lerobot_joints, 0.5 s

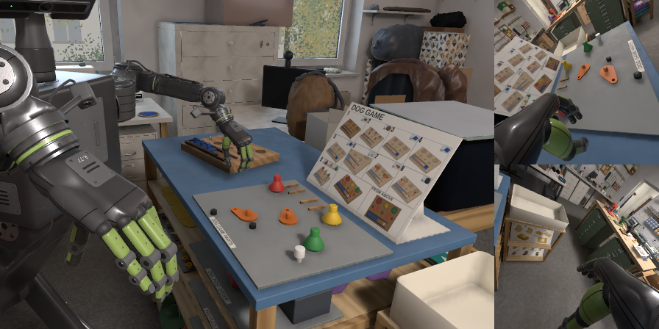R joints 56 72 -17 130 -101 103 -135, 375 -317 258, 0 0 -100, 100 0 0, 96, tips 15 -12 123, 21 106 124, 4 106 125, -13 107 122, -28 104 102. L joints 87 118 -96 122 100 -47 -22, 289 459 82, 0 0 -100, -94 34 0, 32, tips 15 -23 124, 24 -71 125, 7 -70 125, -10 -40 66, -21 -39 59. Torso joints 415. Base. Camera 594 -638 526, -22 91 -36, 97 25 4
{"right_j1.pos": 56.2, "right_j2.pos": 72.2, "right_j3.pos": -16.8, "right_j4.pos": 130.5, "right_j5.pos": -100.8, "right_j6.pos": 103.3, "right_j7.pos": -135.2, "right_grip.pos": 100, "right_thumb_x.pos": 14.9, "right_thumb_y.pos": -12.0, "right_thumb_z.pos": 123.1, "right_index_x.pos": 21.1, "right_index_y.pos": 105.6, "right_index_z.pos": 124.2, "right_middle_x.pos": 4.0, "right_middle_y.pos": 106.3, "right_middle_z.pos": 125.3, "right_ring_x.pos": -12.5, "right_ring_y.pos": 106.7, "right_ring_z.pos": 121.6, "right_little_x.pos": -28.1, "right_little_y.pos": 104.4, "right_little_z.pos": 102.2, "left_j1.pos": 87.0, "left_j2.pos": 118.4, "left_j3.pos": -95.6, "left_j4.pos": 122.3, "left_j5.pos": 99.6, "left_j6.pos": -47.3, "left_j7.pos": -21.8, "left_grip.pos": 34, "left_thumb_x.pos": 15.3, "left_thumb_y.pos": -23.3, "left_thumb_z.pos": 124.2, "left_index_x.pos": 23.8, "left_index_y.pos": -70.7, "left_index_z.pos": 124.9, "left_middle_x.pos": 6.6, "left_middle_y.pos": -70.2, "left_middle_z.pos": 124.9, "left_ring_x.pos": -9.7, "left_ring_y.pos": -40.3, "left_ring_z.pos": 66.1, "left_little_x.pos": -21.0, "left_little_y.pos": -39.1, "left_little_z.pos": 59.5, "t1.pos": 415.0, "forward.pos": 0.0, "left.pos": 0.0, "turn_left.pos": 0.0}

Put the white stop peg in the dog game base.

{"right_j1.pos": 56.6, "right_j2.pos": 72.1, "right_j3.pos": -16.8, "right_j4.pos": 130.3, "right_j5.pos": -100.7, "right_j6.pos": 103.6, "right_j7.pos": -135.2, "right_grip.pos": 100, "right_thumb_x.pos": 14.9, "right_thumb_y.pos": -12.0, "right_thumb_z.pos": 123.1, "right_index_x.pos": 21.1, "right_index_y.pos": 105.6, "right_index_z.pos": 124.3, "right_middle_x.pos": 3.9, "right_middle_y.pos": 106.3, "right_middle_z.pos": 125.3, "right_ring_x.pos": -12.6, "right_ring_y.pos": 106.7, "right_ring_z.pos": 121.6, "right_little_x.pos": -28.2, "right_little_y.pos": 104.3, "right_little_z.pos": 102.2, "left_j1.pos": 84.6, "left_j2.pos": 98.8, "left_j3.pos": -92.5, "left_j4.pos": 127.6, "left_j5.pos": 81.7, "left_j6.pos": -46.8, "left_j7.pos": 7.4, "left_grip.pos": 34, "left_thumb_x.pos": 14.5, "left_thumb_y.pos": -23.4, "left_thumb_z.pos": 124.3, "left_index_x.pos": 23.8, "left_index_y.pos": -70.8, "left_index_z.pos": 124.8, "left_middle_x.pos": 6.6, "left_middle_y.pos": -70.3, "left_middle_z.pos": 124.8, "left_ring_x.pos": -9.7, "left_ring_y.pos": -40.4, "left_ring_z.pos": 66.3, "left_little_x.pos": -21.3, "left_little_y.pos": -39.4, "left_little_z.pos": 59.2, "t1.pos": 413.7, "forward.pos": 0.0, "left.pos": 0.0, "turn_left.pos": 0.0}
